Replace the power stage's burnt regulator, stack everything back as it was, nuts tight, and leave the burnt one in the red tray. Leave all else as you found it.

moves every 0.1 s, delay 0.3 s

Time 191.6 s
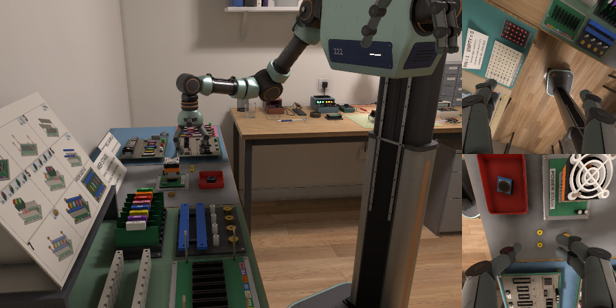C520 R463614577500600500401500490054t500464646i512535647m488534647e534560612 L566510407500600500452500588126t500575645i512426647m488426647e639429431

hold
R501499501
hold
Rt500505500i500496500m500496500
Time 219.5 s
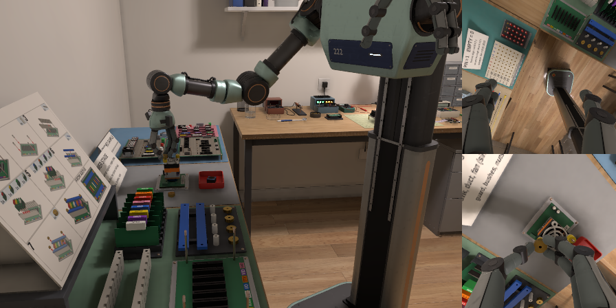C520 R443605546501600500571499570012t500485645i512514646m488514646e517556575 L566510407500600500452500588126t500575645i512426647m488426647e639429431

hold
Rt500511496i500492497m500494498
R500500501499498500500t500505498i500497499m500497499
Rt500499500i500501500m500501500
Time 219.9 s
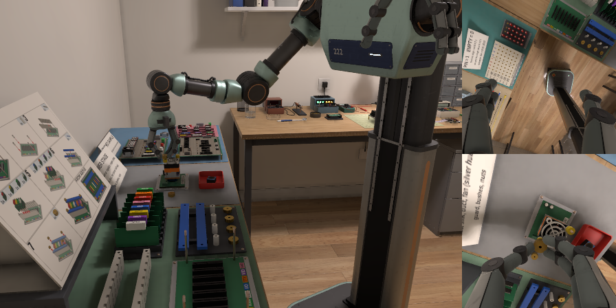C520 R443605547501600500585499552012t500485645i512514646m488514646e517556575 L566510407500600500452500588126t500575645i512426647m488426647e639429431

R500500501500495500500t500498500i500501500m500502500
R501500500500482501500t500497500i500502500m500503500
R501500500500468501500t500496500i500504500m500504500
R501500500500454500500t500495500i500505500m500505500
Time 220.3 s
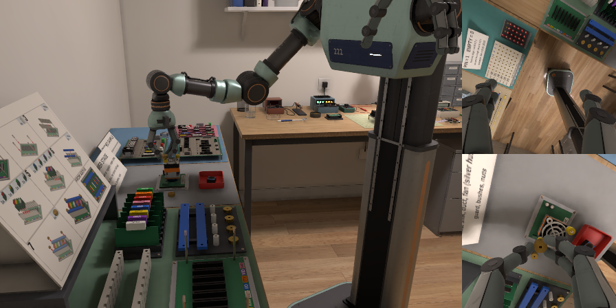C520 R443605547501600500585500553014t500484646i512515647m488515647e516556575 L566510407500600500452500588126t500575645i512426647m488426647e639429431

R502499500500445500500
R502499501500441500500
R502499501500440500500
R502499501500441500500
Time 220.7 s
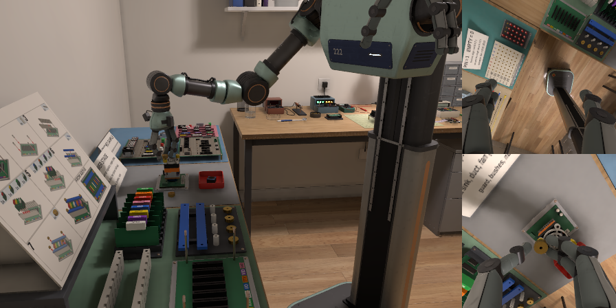C520 R443605546501600500548500588023t500479646i512520647m488519647e517556575 L566510407500600500452500588126t500575645i512426647m488426647e639429431

R502499501500440500500
R502499502500441500500
R501499502499440500500
R501500502499440500500
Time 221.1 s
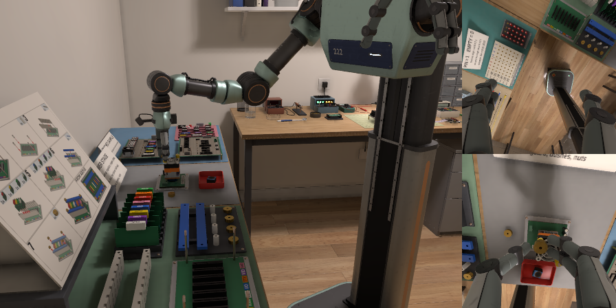C520 R444605546501600500465500594026t500478646i512521647m488521647e517556575 L566510407500600500452500588126t500575645i512426647m488426647e639429431

R501500502500440500500
R502500501500440501500
R501499501500441500500
R501499502500441500500
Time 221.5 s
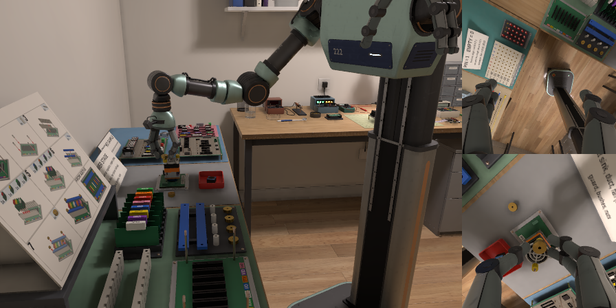C520 R444605547501600500406501535026t500478646i512521647m488521647e517556576 L566510407500600500452500588126t500575645i512426647m488426647e639429431

R500498502500440500500
R500500501500441500500
R500500501500440500500
R500499501500440500500
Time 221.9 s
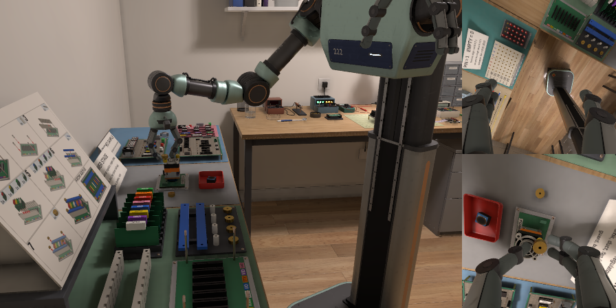C520 R444605547500600500412500453026t500478646i512521647m488521647e517557576 L566510407500600500452500588126t500575645i512426647m488426647e639429431

R500499501500440500500
R500499501500440500500
R500500500500440500500
R500499500500441500500
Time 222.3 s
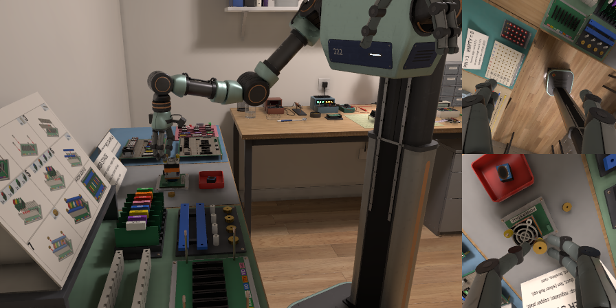C520 R443606547500600500477500403026t500478646i512521647m488521647e517557576 L566510407500600500452500588126t500575645i512426647m488426647e639429431

R500499500499440500500
R500499500500441500500
R500499500500441500500
R501499499500442500500
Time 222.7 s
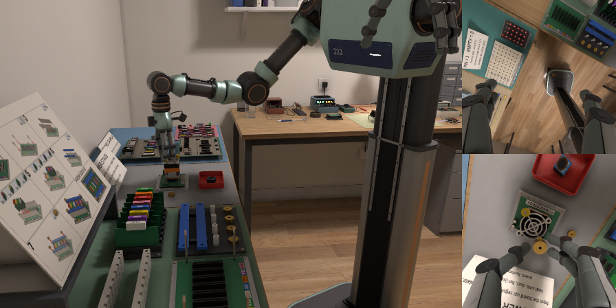C520 R443606547500600500559500419026t500478646i512521647m488521647e517556576 L566510407500600500452500588126t500575645i512426647m488426647e639429431

R501500500500448500500
R501500500500456501500
R501499500499472501500
R501499501500489500500
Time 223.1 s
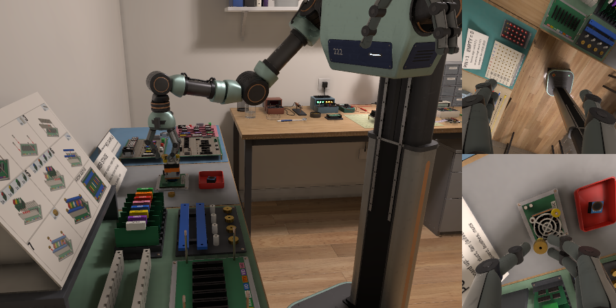C520 R443606547501600500599499490026t500478646i512521647m488521647e517556575 L566510407500600500452500588126t500575645i512426647m488426647e639429431

hold
R501499500500500500500
R501499500t500503500i500497500m500498500
Rt500505500i500495500m500495500
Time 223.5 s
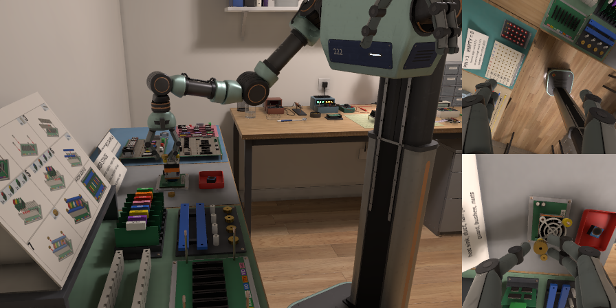C520 R443606547500600500597500523026t500478646i512521647m488521647e517556575 L566510407500600500452500588126t500575645i512426647m488426647e639429431

R501499501500501500500t500505500i500495500
R501499501500502500500t500505500i500495500m500495500
R500499501500503500500t500505500i500494500m500495500
R500499501500514500500t500503500i500499500m500495500
R501499501500529500500i500498499m500499499
